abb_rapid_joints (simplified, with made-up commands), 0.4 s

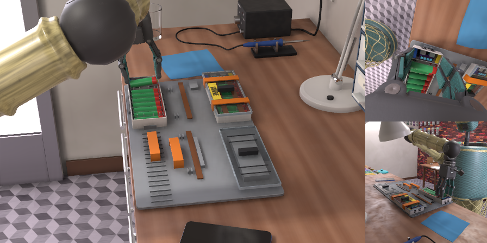R joints 116 -3 80 93 -69 -79 -3, 587 315 59, 9 0 -100, 99 7 9, 64. Torso joints 494. Camera 618 -1033 713, 4 86 -51, 100 -6 -2
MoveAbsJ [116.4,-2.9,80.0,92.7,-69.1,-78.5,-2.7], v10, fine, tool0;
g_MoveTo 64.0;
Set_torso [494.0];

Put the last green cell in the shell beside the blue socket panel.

MoveAbsJ [114.1,-2.9,80.7,90.4,-66.5,-80.2,-4.8], v30, fine, tool0;
g_MoveTo 55.1;
Set_torso [492.7];
